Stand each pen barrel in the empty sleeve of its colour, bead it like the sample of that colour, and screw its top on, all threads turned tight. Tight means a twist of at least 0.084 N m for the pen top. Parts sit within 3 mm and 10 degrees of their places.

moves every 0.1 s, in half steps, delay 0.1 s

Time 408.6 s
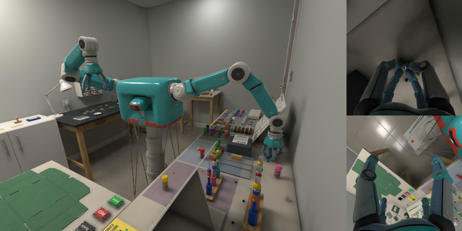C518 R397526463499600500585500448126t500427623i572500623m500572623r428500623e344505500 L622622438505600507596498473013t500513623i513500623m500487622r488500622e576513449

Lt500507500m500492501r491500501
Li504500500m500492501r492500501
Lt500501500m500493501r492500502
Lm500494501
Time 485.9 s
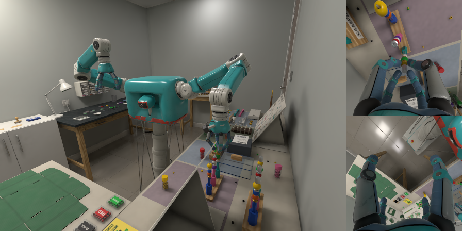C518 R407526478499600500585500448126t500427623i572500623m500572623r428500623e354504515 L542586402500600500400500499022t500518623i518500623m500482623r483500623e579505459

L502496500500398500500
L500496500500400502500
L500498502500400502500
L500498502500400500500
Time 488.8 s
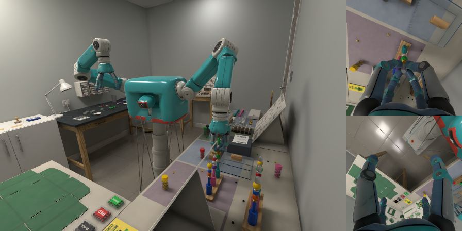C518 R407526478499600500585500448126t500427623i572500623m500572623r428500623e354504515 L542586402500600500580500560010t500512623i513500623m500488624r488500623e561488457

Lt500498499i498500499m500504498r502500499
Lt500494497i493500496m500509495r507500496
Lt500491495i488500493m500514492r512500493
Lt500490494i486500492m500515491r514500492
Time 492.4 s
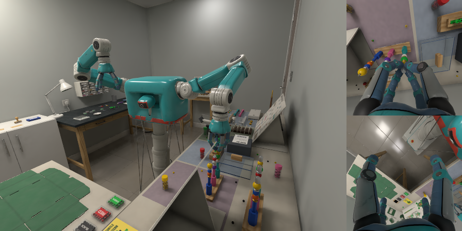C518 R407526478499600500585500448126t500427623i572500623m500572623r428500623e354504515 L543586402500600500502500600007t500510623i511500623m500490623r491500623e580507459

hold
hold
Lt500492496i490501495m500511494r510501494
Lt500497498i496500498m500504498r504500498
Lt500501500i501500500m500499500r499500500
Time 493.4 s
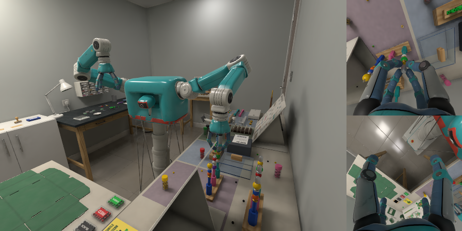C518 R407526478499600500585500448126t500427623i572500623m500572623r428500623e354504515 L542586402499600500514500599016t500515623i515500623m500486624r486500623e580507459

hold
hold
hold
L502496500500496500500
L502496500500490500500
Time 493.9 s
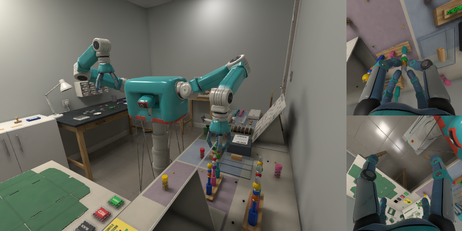C518 R407526478499600500585500448126t500427623i572500623m500572623r428500623e354504515 L542586402499600500514500599021t500517623i517500623m500482624r482500623e580507459

L500498502500472500500
L500498502500452500500
L500496502500428500500
L500496500500410500500
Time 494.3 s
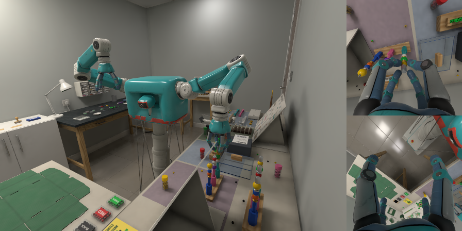C518 R407526478499600500585500448126t500427623i572500623m500572623r428500623e354504515 L543586402500600500492500600021t500517623i517500623m500482624r482500623e580507459

L500498500500402502500
L500498502500400502500
L500498502500398500500
L500498502500398500500
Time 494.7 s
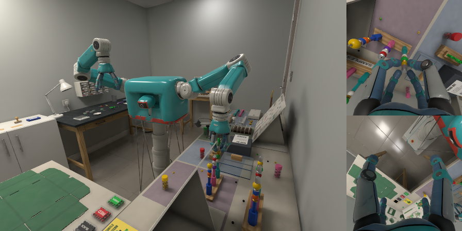C518 R407526478499600500585500448126t500427623i572500623m500572623r428500623e354504515 L543586402500600500428500570021t500517623i517500623m500482624r482500623e579506459

L500498500500400502500
L500496500500400502500
L502496502502398500500
L502498502502398500500
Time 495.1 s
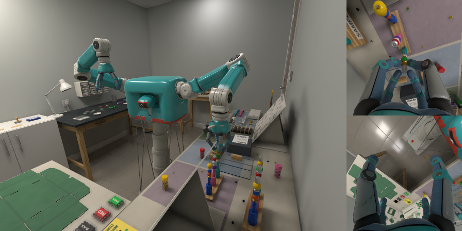C518 R407526478499600500585500448126t500427623i572500623m500572623r428500623e354504515 L542586402500600499400500500021t500517623i517500623m500482624r482500623e579505459

L500498502500398502500
L500498500500400502500
L500496502500400500500
L500498502500398500500
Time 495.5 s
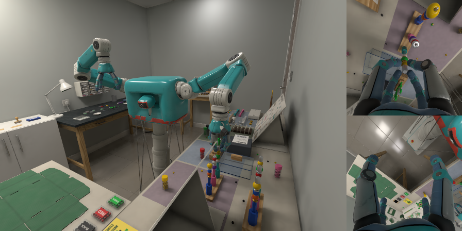C518 R407526478499600500585500448126t500427623i572500623m500572623r428500623e354504515 L543586402500600500429500430021t500517623i517500623m500482624r482500623e578505459

L500498500500398500500e491490498
L500498500502400502500
L500496502502400502500
L500496502500398500500
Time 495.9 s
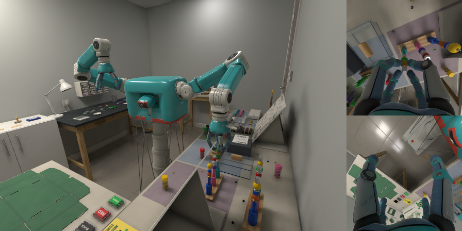C518 R407526478499600500585500448126t500427623i572500623m500572623r428500623e354504515 L543586402500600500498500400021t500517623i517500623m500482624r482500623e577503458

L500498502500398500500
L500498502500400502500
L502498502500400502500
L502496500500400500500
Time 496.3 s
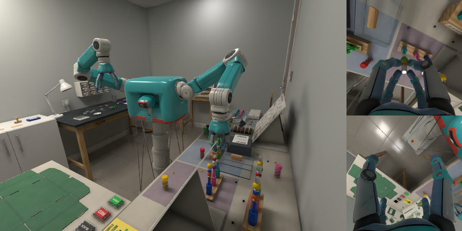C518 R407526478499600500585500448126t500427623i572500623m500572623r428500623e354504515 L542586402500600500569500427021t500517623i517500623m500482624r482500623e574500458

L500496500502398500500
L500498502502398502500
L500498502500400502500
L500496500500402500500
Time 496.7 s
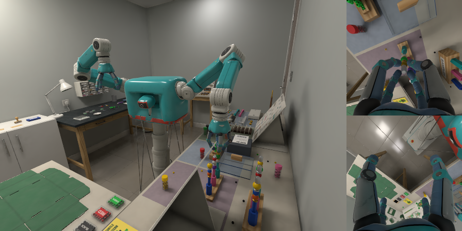C518 R407526478499600500585500448126t500427623i572500623m500572623r428500623e354504515 L543586402500600501600500496021t500517623i517500623m500482624r482500623e569495458

L500498500500416500500
L502498502500438502500
L502498502500464502500
hold
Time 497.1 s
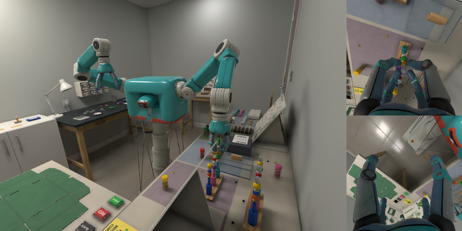C518 R407526478499600500585500448126t500427623i572500623m500572623r428500623e354504515 L543586402500600500583500555021t500517623i517500623m500482624r482500623e563490457

hold
Lt500496500i497500500m500505499r504500500
Lt500494500i495500500m500506499r505500500
Lt500494500m500506500r505500500
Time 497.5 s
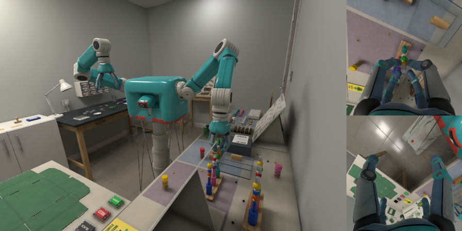C518 R407526478499600500585500448126t500427623i572500623m500572623r428500623e354504515 L543586402499600500580500560020t500516623i517500623m500483624r483500623e562489457

Lt500494500i495500500m500505500r506500500
Lt500494500i495500500m500505500r506500500
Lt500499500i497500500m500501500r506500500
Lt500497499i498500499m500503499r502500499
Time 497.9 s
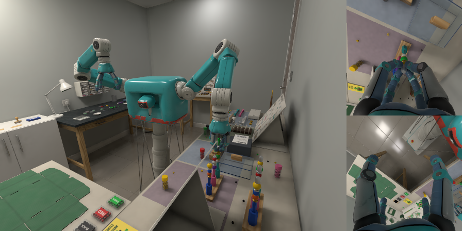C518 R407526478499600500585500448126t500427623i572500623m500572623r428500623e354504515 L543586402499600500580500560009t500511624i513500624m500488624r488500624e562489457

Lt500493496i492500496m500509495r507500496
Lt500490495i487500493m500514493r511500493
Lt500489493i485500491m500516491r514500491
L500496502500502500500t500489494i486500492r513500492
L500498502500514500500
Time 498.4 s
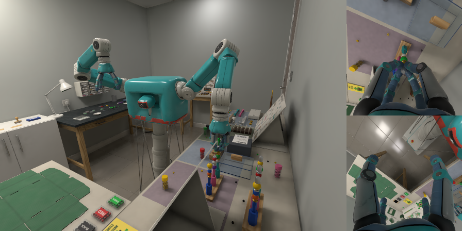C518 R407526478499600500585500448126t500427623i572500623m500572623r428500623e354504515 L543586402499600500580500560007t500509624i511500623m500489624r491500623e562489457

L500498502500530500500
L500498500500542500500
L500498500500552498500
L500498502498570498500
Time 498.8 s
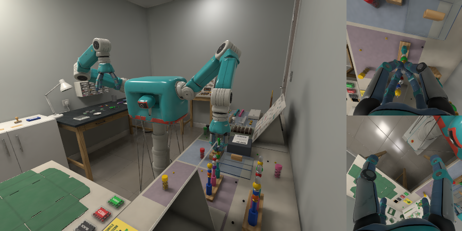C518 R407526478499600500585500448126t500427623i572500623m500572623r428500623e354504515 L543587402500600501591500542007t500509624i511500623m500489624r491500623e564491457

L500498502498590500500
L500498502500598500500
L502498502500598498500
L500498502500598498500
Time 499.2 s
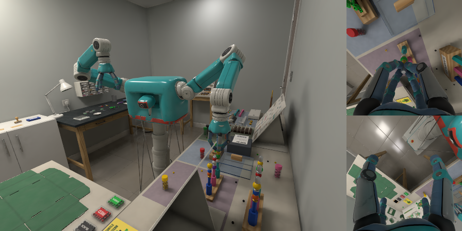C518 R407526478499600500585500448126t500427623i572500623m500572623r428500623e354504515 L543587402500600501596500471007t500509624i511500623m500489624r491500623e570496458

L500498502500600500500
L500498502498600500500
L502498502498600500500
L500498502500600498500
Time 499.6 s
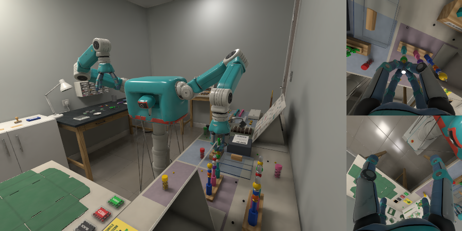C518 R407526478500600500585500448126t500427623i572500623m500572623r428500623e354504515 L543587402500600500550500413007t500509624i511500623m500489624r491500623e575501458

L500498502500598498500
L500498502498598500500
L502498502498600500500
L502498502500600498500
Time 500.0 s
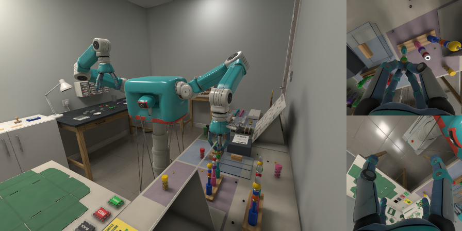C518 R407526478500600500585500448126t500427623i572500623m500572623r428500623e354504515 L543587402500600500476500403007t500509624i511500623m500489623r491500623e577504459

L500498500500600498500
L500498500498600500500
L500498502498600500500
L500496502500600500500
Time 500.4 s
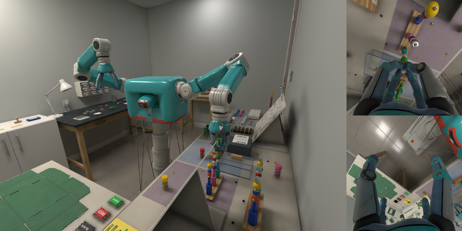C518 R407526478499600500585500448126t500427623i572500623m500572623r428500623e354504515 L543587402500600499415500447007t500509624i511500623m500489623r491500623e578505459

L500498502500600500500
L502498500498600500500
L502496502498598498500
L500496502498598498500
